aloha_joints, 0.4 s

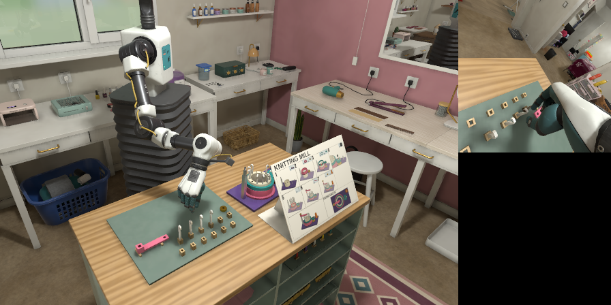R joints 24 32 68 -8 -93 80, 419 -582 941, -6 0 -100, -9 -100 1, 6, tips 15 32 124, 15 62 126, 7 43 74, -10 41 66, -21 39 60. Torso joints 446. Base. Camera 753 -1387 1672, -22 83 -51, 96 27 2
[0.411, 0.567, 1.185, -0.135, -1.618, 1.391, 0.06, 0.015, 0.032, 0.124, 0.015, 0.062, 0.126, 0.007, 0.043, 0.074, -0.010, 0.041, 0.066, -0.021, 0.039, 0.060, 0.446, 0.000, 0.000, 0.000]

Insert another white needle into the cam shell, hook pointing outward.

[0.529, 0.599, 0.916, -0.128, -1.652, 1.701, 0.06, 0.015, 0.032, 0.124, 0.016, 0.062, 0.126, 0.006, 0.043, 0.074, -0.010, 0.041, 0.065, -0.021, 0.039, 0.060, 0.446, 0.000, 0.000, 0.000]
